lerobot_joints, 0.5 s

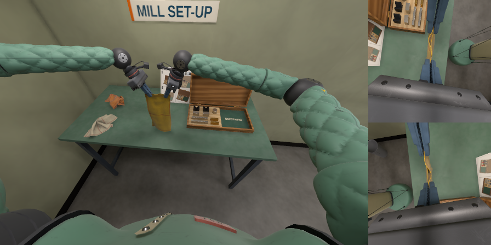R joints 81 25 -80 106 87 -71 -13, 713 139 1182, 3 46 -89, 100 4 5, 3. L joints 110 58 -115 113 117 -58 -54, 715 230 1183, -2 -46 -89, -99 13 -5, 3. Torso joints 827. Base. Head 3 47. Camera 146 9 1584, 67 3 -74, 5 -100 0
{"right_j1.pos": 81.4, "right_j2.pos": 25.4, "right_j3.pos": -80.0, "right_j4.pos": 106.4, "right_j5.pos": 87.0, "right_j6.pos": -70.7, "right_j7.pos": -13.3, "right_grip.pos": 3, "left_j1.pos": 110.2, "left_j2.pos": 58.1, "left_j3.pos": -115.3, "left_j4.pos": 112.8, "left_j5.pos": 116.7, "left_j6.pos": -58.4, "left_j7.pos": -54.4, "left_grip.pos": 3, "t1.pos": 826.6, "forward.pos": 0.0, "left.pos": 0.0, "turn_left.pos": 0.0, "pan.pos": 3.1, "tilt.pos": 47.0}

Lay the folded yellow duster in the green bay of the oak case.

{"right_j1.pos": 81.7, "right_j2.pos": 26.2, "right_j3.pos": -79.2, "right_j4.pos": 106.1, "right_j5.pos": 88.3, "right_j6.pos": -71.5, "right_j7.pos": -14.4, "right_grip.pos": 1, "left_j1.pos": 110.3, "left_j2.pos": 56.9, "left_j3.pos": -114.5, "left_j4.pos": 112.2, "left_j5.pos": 117.0, "left_j6.pos": -58.7, "left_j7.pos": -53.5, "left_grip.pos": 1, "t1.pos": 826.6, "forward.pos": 0.0, "left.pos": 0.0, "turn_left.pos": 0.0, "pan.pos": 3.2, "tilt.pos": 46.9}
